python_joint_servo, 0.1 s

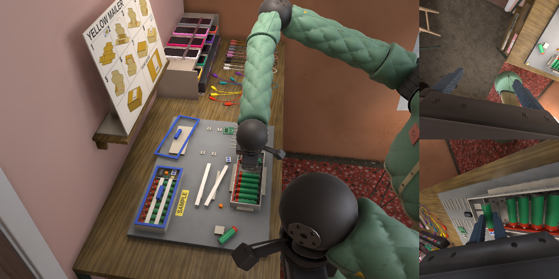R joints 111 20 -109 108 -74 100 -89, 652 -10 67, -6 -45 -89, 12 88 -45, 17. L joints 146 72 -121 104 111 -108 31, 630 536 325, 0 0 -100, 0 -100 0, 110. Torso joints 491. Camera 741 786 865, 4 -74 -67, -100 -4 -2
right.servo_j([1.933, 0.346, -1.907, 1.892, -1.300, 1.743, -1.557])
right.gripper.move(0.017)
left.servo_j([2.542, 1.252, -2.110, 1.819, 1.935, -1.879, 0.544])
left.gripper.move(0.110)
torso.move(0.491)

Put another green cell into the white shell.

right.servo_j([1.928, 0.345, -1.910, 1.891, -1.305, 1.740, -1.555])
right.gripper.move(0.014)
